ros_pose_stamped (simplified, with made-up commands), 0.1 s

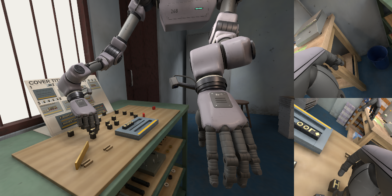R 379 -435 51, 0 0 -100, 54 84 0, 17, tips 15 24 124, 22 69 126, 5 44 74, -11 40 66, -27 37 59. L 622 -38 105, 0 0 -100, -100 0 0, 96, tips 15 12 123, 26 -105 124, 5 -106 125, -16 -106 122, -40 -102 103. Base. Camera 890 -128 292, -97 -12 -21, -12 99 -5
right_pose: {position: {x: 0.3794, y: -0.4351, z: 0.0512}, orientation: {x: -0.282, y: -0.959, z: 0.000, w: 0.001}}
right_gripper: {position: 0.0170}
right_thumb: {thumb_x: 0.0149, thumb_y: 0.0242, thumb_z: 0.1242}
right_index: {index_x: 0.0224, index_y: 0.0687, index_z: 0.1256}
right_middle: {middle_x: 0.0050, middle_y: 0.0437, middle_z: 0.0738}
right_ring: {ring_x: -0.0113, ring_y: 0.0398, ring_z: 0.0659}
right_little: {little_x: -0.0270, little_y: 0.0374, little_z: 0.0591}
left_pose: {position: {x: 0.6216, y: -0.0382, z: 0.1046}, orientation: {x: -0.707, y: 0.707, z: 0.000, w: 0.000}}
left_gripper: {position: 0.0960}
left_thumb: {thumb_x: 0.0150, thumb_y: 0.0120, thumb_z: 0.1231}
left_index: {index_x: 0.0259, index_y: -0.1054, index_z: 0.1244}
left_middle: {middle_x: 0.0050, middle_y: -0.1062, middle_z: 0.1253}
left_ring: {ring_x: -0.0161, ring_y: -0.1063, ring_z: 0.1217}
left_little: {little_x: -0.0397, little_y: -0.1020, little_z: 0.1032}
base: {forward: 0.0000, left: 0.0000, turn_left: 0.000}

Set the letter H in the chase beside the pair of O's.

right_pose: {position: {x: 0.3790, y: -0.4337, z: 0.0402}, orientation: {x: -0.283, y: -0.959, z: 0.000, w: 0.002}}
right_gripper: {position: 0.0157}
right_thumb: {thumb_x: 0.0149, thumb_y: 0.0243, thumb_z: 0.1242}
right_index: {index_x: 0.0224, index_y: 0.0667, index_z: 0.1256}
right_middle: {middle_x: 0.0050, middle_y: 0.0437, middle_z: 0.0739}
right_ring: {ring_x: -0.0114, ring_y: 0.0397, ring_z: 0.0659}
right_little: {little_x: -0.0273, little_y: 0.0375, little_z: 0.0591}
left_pose: {position: {x: 0.6215, y: -0.0380, z: 0.1045}, orientation: {x: -0.707, y: 0.707, z: 0.000, w: 0.000}}
base: {forward: 0.0000, left: -0.0001, turn_left: 0.000}
